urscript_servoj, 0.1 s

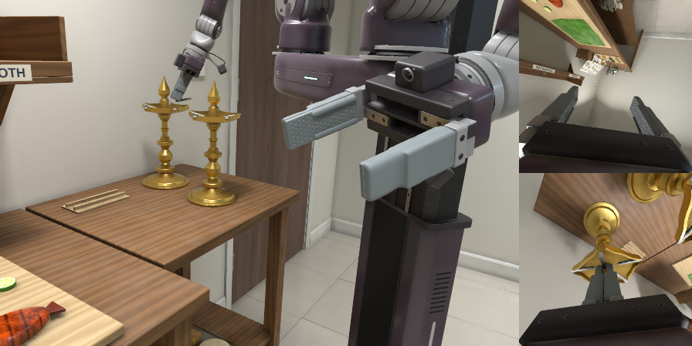R joints 69 31 28 93 -125 -30 60, 295 -550 268, 43 2 -90, -3 100 0, 6. L joints 84 23 48 118 -73 -75 -2, 292 428 332, 94 13 -31, -18 98 -13, 94. Torso joints 887. Base. Camera 447 713 403, -31 -91 -28, -95 30 5
servoj([1.2068, 0.5469, 0.4968, 1.6291, -2.1790, -0.5212, 1.0419]) # right
rq_move(239) # right
servoj([1.4655, 0.4046, 0.8459, 2.0649, -1.2782, -1.3035, -0.0424]) # left
rq_move(0) # left
set_torso([0.887])
set_base([0.000, 0.000, 0.0000])

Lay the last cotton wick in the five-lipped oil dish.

servoj([1.1889, 0.5762, 0.5137, 1.6056, -2.1447, -0.4994, 1.0191]) # right
rq_move(254) # right
set_base([0.000, 0.000, -0.0003])
